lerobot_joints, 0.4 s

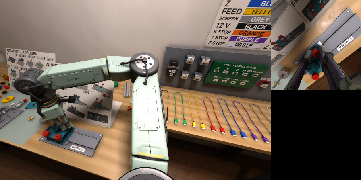R joints -6 111 -87 110 -69 86 162, 426 408 74, 0 0 -100, -72 -69 0, 22. Torso joints 605. Base. Camera 238 21 523, 73 18 -65, 24 -97 0
{"j1.pos": -6.2, "j2.pos": 111.2, "j3.pos": -86.8, "j4.pos": 110.2, "j5.pos": -68.9, "j6.pos": 85.7, "j7.pos": 162.3, "grip.pos": 19, "t1.pos": 604.6, "forward.pos": 0.0, "left.pos": 0.0, "turn_left.pos": 0.0}

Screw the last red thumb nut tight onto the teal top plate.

{"j1.pos": -6.8, "j2.pos": 107.4, "j3.pos": -84.2, "j4.pos": 110.0, "j5.pos": -71.6, "j6.pos": 89.5, "j7.pos": 126.7, "grip.pos": 31, "t1.pos": 604.7, "forward.pos": -0.2, "left.pos": 0.3, "turn_left.pos": 0.0}
